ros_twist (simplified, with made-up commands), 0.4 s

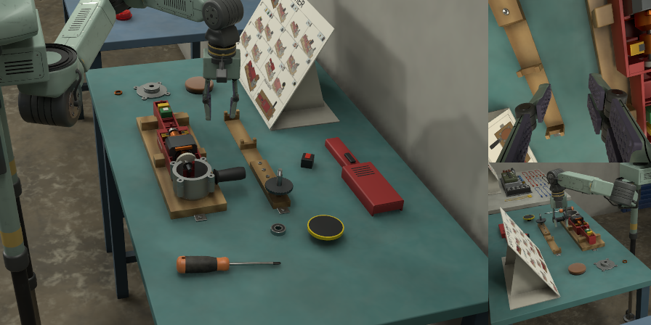R 609 -14 106, -1 0 -100, -96 27 1, 44. Base. Camera 178 -1494 974, 26 79 -55, 95 -30 3

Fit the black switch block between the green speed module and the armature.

twist: {linear: {x: 0.185, y: -0.132, z: -0.040}, angular: {x: 0.00, y: 0.01, z: -0.43}}
gripper: {position: 0.044}
cmd_vel: {linear: {x: 0.000, y: 0.000}, angular: {z: 0.000}}
